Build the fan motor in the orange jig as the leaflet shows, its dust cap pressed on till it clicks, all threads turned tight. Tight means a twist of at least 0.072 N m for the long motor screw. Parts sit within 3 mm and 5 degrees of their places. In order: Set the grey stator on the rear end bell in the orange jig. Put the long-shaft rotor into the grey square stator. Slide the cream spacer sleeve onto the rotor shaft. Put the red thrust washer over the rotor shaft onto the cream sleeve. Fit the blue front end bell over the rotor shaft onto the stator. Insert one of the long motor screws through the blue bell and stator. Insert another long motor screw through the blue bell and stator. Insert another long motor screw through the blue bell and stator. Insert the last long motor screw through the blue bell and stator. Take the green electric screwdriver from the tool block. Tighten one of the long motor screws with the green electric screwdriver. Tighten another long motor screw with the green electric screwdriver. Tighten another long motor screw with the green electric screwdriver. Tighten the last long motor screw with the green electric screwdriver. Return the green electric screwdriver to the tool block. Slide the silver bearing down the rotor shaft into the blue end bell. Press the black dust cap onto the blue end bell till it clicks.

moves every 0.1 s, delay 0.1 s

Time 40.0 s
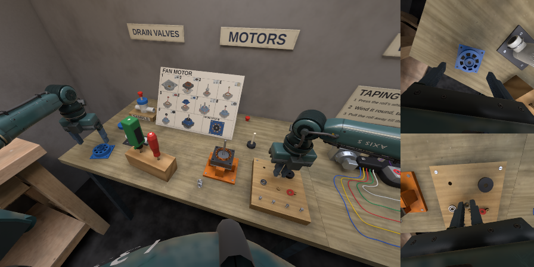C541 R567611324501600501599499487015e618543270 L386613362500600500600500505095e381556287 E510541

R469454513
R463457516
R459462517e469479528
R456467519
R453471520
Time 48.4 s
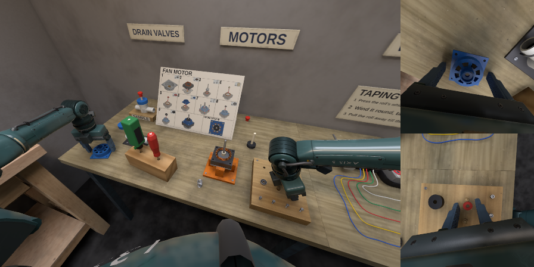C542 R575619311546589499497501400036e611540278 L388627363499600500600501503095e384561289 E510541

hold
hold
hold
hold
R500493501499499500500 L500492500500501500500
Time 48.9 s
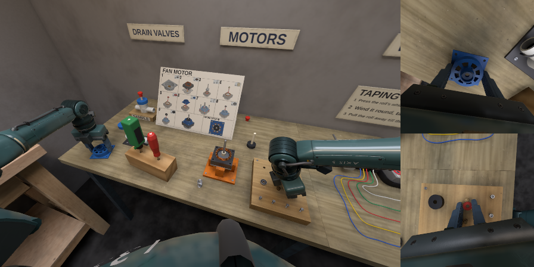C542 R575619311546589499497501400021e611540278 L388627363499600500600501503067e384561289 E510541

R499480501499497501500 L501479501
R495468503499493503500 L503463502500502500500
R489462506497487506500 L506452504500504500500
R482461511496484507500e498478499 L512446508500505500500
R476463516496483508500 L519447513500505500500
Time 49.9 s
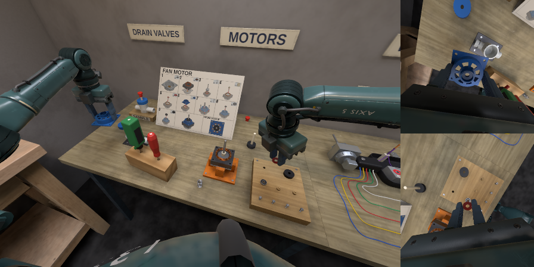C542 R555589323526596505541494409021e606526281 L406587374499600499599501490067e392551301 E510541

R462482524496483508500 L553479513500505500500e528488521
R461484524496483508500 L555485507500505500500
R460486524497483508500 L557491501500505500500e522494513
R460490525497483508500 L557495494500505500500e517496509
R461493524497483508500 L556499488500505500500e512494506
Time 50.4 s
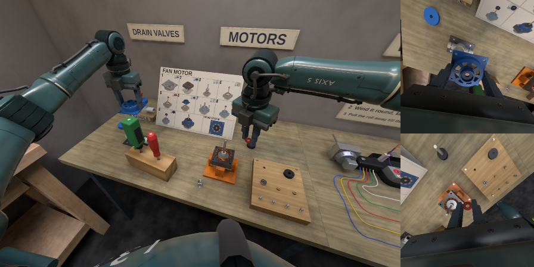C542 R533580337509600503570496429021e590525292 L437579377498600499598501480067e408545312 E510541

R467499520497485507500 L554505482500505499500e507493504
R475505516498488505500 L552509476500505499500e505496503
R485508509499493503500 L547512472500504500500
R493504504500497502500 L542515472499504500500
L533516476499504499500
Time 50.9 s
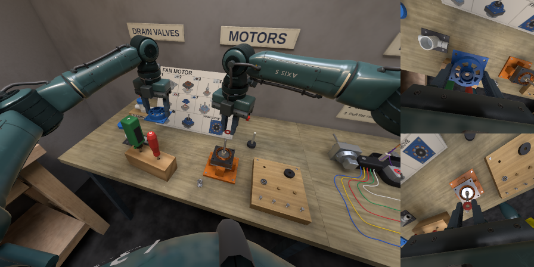C542 R522581344501600500582499443021e580528296 L461582366499600500596501473067e411543314 E510541

R501500500 L522517482500503499500
L512513490
hold
L501501499
hold
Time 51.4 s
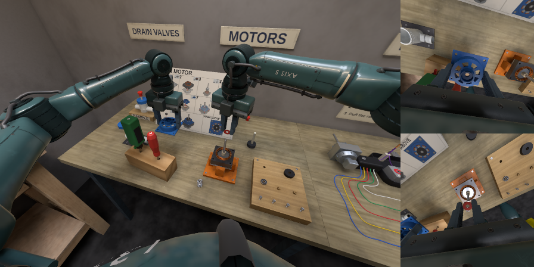C542 R522581344501600501582500443021e580528296 L470588360500600500595500469067e413548314 E510541

hold
R499507498
R499514497
R499516497
R499513499
R500511500
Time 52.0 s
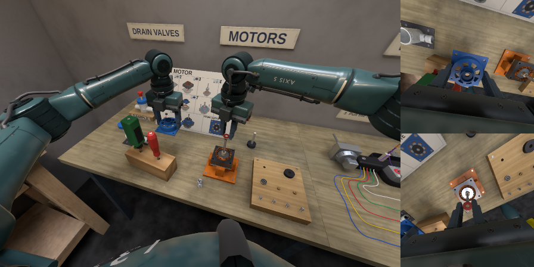C542 R521585343500600501582500443021e581530296 L470588360500600500595500469067e413548314 E510541

R500510500
R500506500
hold
hold
R500509500
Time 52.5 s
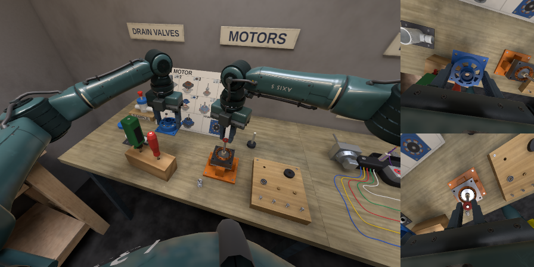C542 R521589343501600501582500443021e581532296 L470588360500600500595500470067e413548314 E510541

R500519500
R500527500
R500529500
R501525500
R500518500
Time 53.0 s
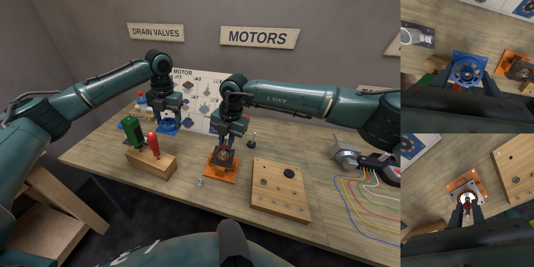C542 R521599343501600500582500443021e581537297 L470588360500600500595500470067e413548314 E510541

R500510500
hold
hold
R501501500500500500510
R501501500500500500509
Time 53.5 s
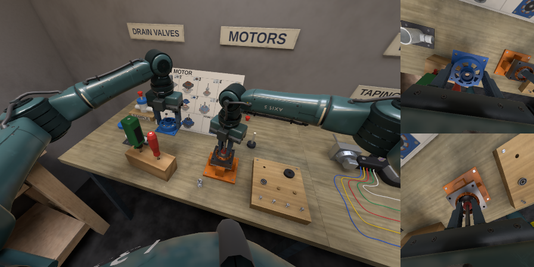C541 R521604343500600501582500443022e581540297 L470588360500600500595500470067e413548314 E510541

hold
hold
R500497500
R500485500
R499472500
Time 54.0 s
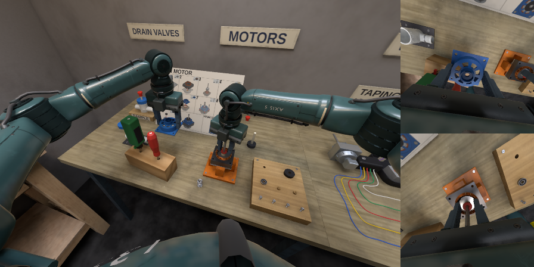C542 R521603343500600501582500443030e581539297 L470588360500600500595500470067e413548314 E510541

R499461500
R500457498499499500500 L500498500
R507463493499495499500 L504490499
R516474487500490500500 L511481497e507487504
R528486476500486500500 L524477493e514479507
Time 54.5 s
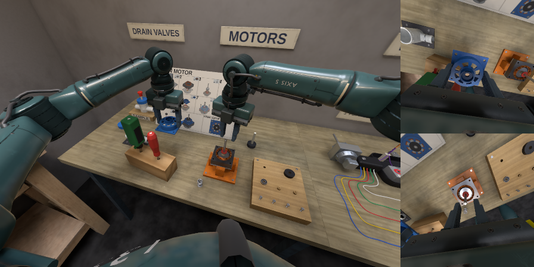C542 R523585341501600500585499447030e582531296 L471586359500600500595500470067e413547315 E510541

R538495468500483500500 L535479489
R543504463500480500500e528501486 L543484487e528479509
R544509463499480500500 L546490486e531483509
R544514462499480501500 L547494486500500500500
R544517462500480501500 L549498485
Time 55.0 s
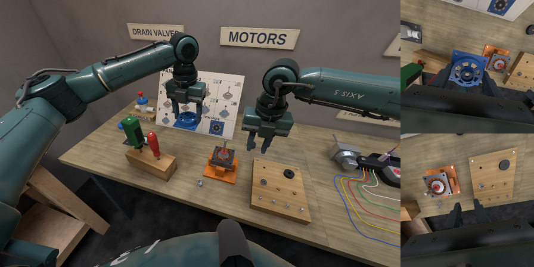C542 R543585324501600501597499477030e603530284 L491578353499600500595500470067e425538319 E510541

R542520464500480500500 L549501485
R541521465499480499500 L547504485
R540524467499480499500 L543507487
R538528468499480500500 L537510489
R534531471500482500500 L527512492500500500500
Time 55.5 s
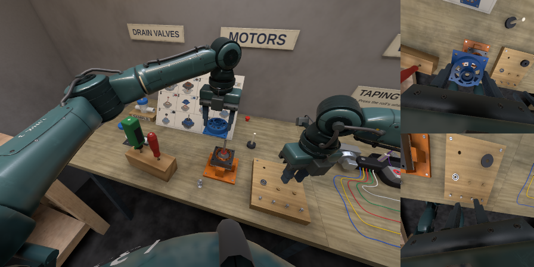C542 R565596306501600501599499514030e623537262 L515580346499600499595500470067e445538321 E510541

R528531476500483500500 L517513495
R518529484499486500500 L508508498
R510524491499490500500
R504515497500495499500
hold
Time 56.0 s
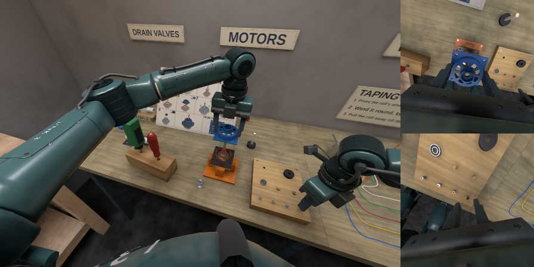C542 R576611296500600500593500538030e630543246 L521584344499600499595500469067e452541320 E510541

R500500500
hold
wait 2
L499510497e497502501
Re500498500 L499519494500501500500e494507501
L499521494
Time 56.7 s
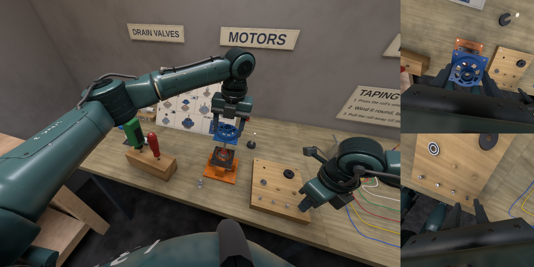C541 R576611296501600501592499538030e630543246 L521585344499600499595500469067e451540321 E510541

L499517496
L499514499
L500511500
hold
hold
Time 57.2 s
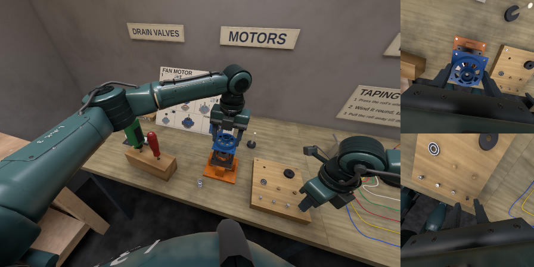C542 R576611296501600501592499538030e630542246 L521594342499600499595500469067e450545320 E510541

hold
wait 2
L500508500
L500518500
L499525500
L500526500
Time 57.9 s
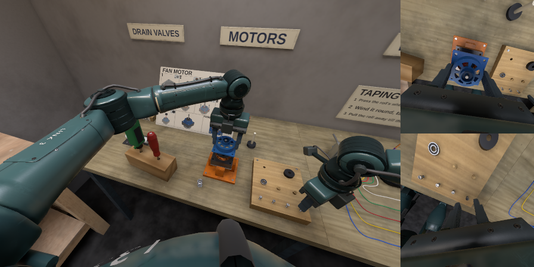C541 R576611296501600500592499538030e630542246 L521597342499600499595500468067e450547320 E510541

L500522500
L500517500
L500509500
hold
hold
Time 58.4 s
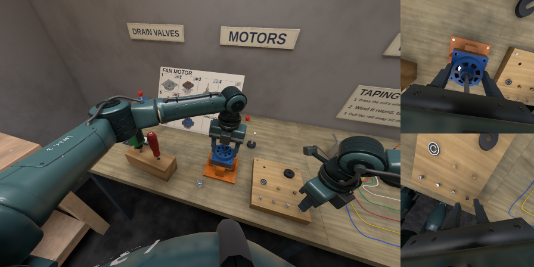C541 R576611296501600501592499538030e630542246 L521607342500600499595500468067e450552320 E510541

R501509500500500501492
R501516499
R501517499
R501514500
R500508500
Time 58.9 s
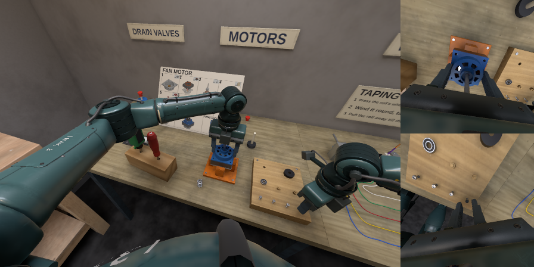C541 R576616296500600500592500538022e630544246 L521607342500600499595500468067e450552320 E510541

R500503500
hold
hold
R500500500500500500478 L500501500500500500518
hold
hold
